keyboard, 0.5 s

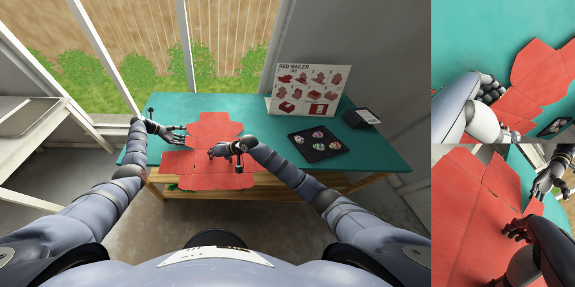R 26 632 380, 2 98 19, -97 -3 23, 84, tips 13 -4 124, 21 94 126, 4 96 125, -12 96 122, -28 97 106. L -162 577 511, 100 1 2, 1 -99 -13, 68, tips 15 -6 125, 21 -89 125, 4 -89 126, -12 -89 122, -28 -91 109. Base. Head 0 53. Camera 1449, 0 80 61, 100 0 0

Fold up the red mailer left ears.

R> x15 thumb 2 1 -1 L> d57 r13 s3 k5 q1 j8 x1 index 0 1 1 middle 0 1 -1
